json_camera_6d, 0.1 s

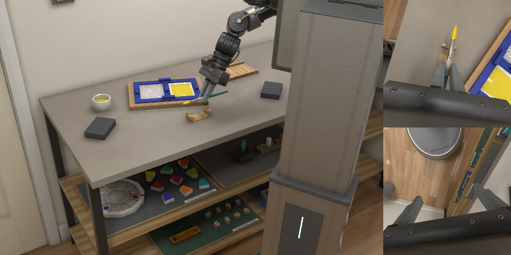R 498 -121 1491, 0 84 55, -88 -26 40, 110. L 42 -107 1598, -41 88 25, -56 -46 70, 12. Base. Camera 1661, 0 -84 -55
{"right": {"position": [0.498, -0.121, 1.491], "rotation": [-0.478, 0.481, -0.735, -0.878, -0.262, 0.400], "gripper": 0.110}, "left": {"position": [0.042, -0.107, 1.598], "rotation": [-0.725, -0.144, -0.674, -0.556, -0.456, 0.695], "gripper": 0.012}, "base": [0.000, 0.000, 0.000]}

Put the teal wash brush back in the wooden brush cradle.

{"right": {"position": [0.497, -0.121, 1.492], "rotation": [-0.478, 0.482, -0.735, -0.878, -0.262, 0.400], "gripper": 0.110}, "left": {"position": [0.041, -0.105, 1.597], "rotation": [-0.729, -0.158, -0.666, -0.545, -0.455, 0.704], "gripper": 0.000}, "base": [0.000, 0.000, 0.000]}
